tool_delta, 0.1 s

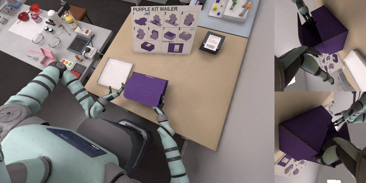R 47 711 208, 42 5 90, -90 -13 43, 0, tips 12 29 103, 18 39 104, 3 42 102. L -223 706 280, 5 34 94, -98 22 -3, 80, tips 13 9 104, 17 -84 106, 3 -84 105. Base. Camera 1623, -12 94 32, 99 13 0

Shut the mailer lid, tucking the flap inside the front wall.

R501499500500500500501t503521491i498484491m500499500 L486497526474522483499t500499500i500498500m500499500 B500500500
